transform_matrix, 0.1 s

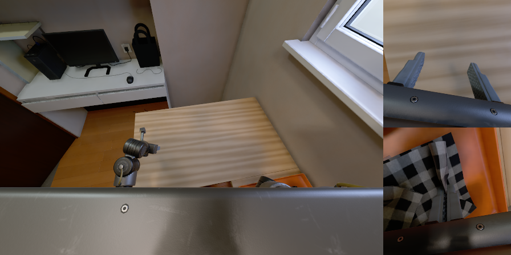R 176 -561 29, 36 -1 -93, 93 -4 36, 3. L 420 233 146, 42 -3 -91, -17 -98 -5, 70. Base. Head 0 58. Camera 119 0 844, 53 0 -85, 0 -100 0
right matrix: 0.039 0.934 0.356 0.176 0.999 -0.037 -0.015 -0.561 -0.001 0.356 -0.935 0.029; gripper: 0.003
left matrix: 0.892 -0.175 0.418 0.420 -0.179 -0.983 -0.029 0.233 0.416 -0.049 -0.908 0.146; gripper: 0.070
base: 0.000 0.000 0.000
head: 0.000 1.014

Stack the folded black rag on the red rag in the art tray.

right matrix: 0.039 0.940 0.340 0.173 0.999 -0.036 -0.015 -0.562 -0.001 0.340 -0.940 0.026; gripper: 0.004
left matrix: 0.892 -0.175 0.418 0.419 -0.179 -0.983 -0.029 0.233 0.416 -0.049 -0.908 0.146
